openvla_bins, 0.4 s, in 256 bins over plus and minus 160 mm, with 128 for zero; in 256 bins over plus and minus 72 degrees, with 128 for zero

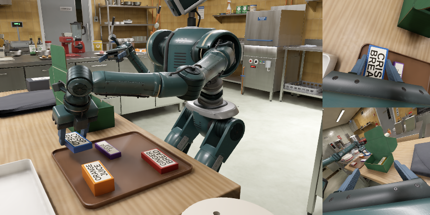R -255 -247 1359, -27 43 -86, -94 10 34, 98. L -260 88 799, -28 74 61, 78 -20 59, 54. Base. Camera 372, -1 -96 -28

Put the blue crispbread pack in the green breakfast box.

87 131 91 139 120 124 213 152 94 168 127 101 120 120 128 128 128
